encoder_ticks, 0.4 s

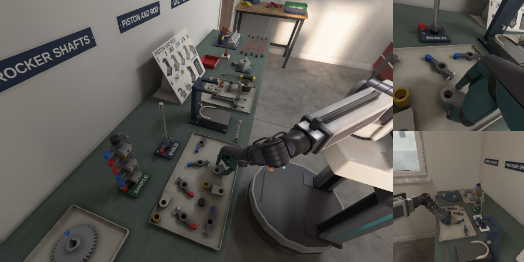R joints -47 85 19 -40 -70 107, 525 355 34, 25 27 -93, 73 -68 0, 15, tips 15 23 122, 15 70 123, 6 36 87, -8 32 78, -18 32 70. Torso joints 555. Base. Camera 499 749 624, 22 -66 -72, -93 -36 4
1508,3020,19,1594,1252,3261,15,15,23,122,15,70,123,6,36,87,-8,32,78,-18,32,70,555,0,0,2048

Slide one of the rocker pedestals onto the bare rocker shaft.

1510,3005,20,1590,1266,3270,0,16,32,119,17,58,121,6,35,85,-8,31,75,-17,32,68,555,0,0,2048
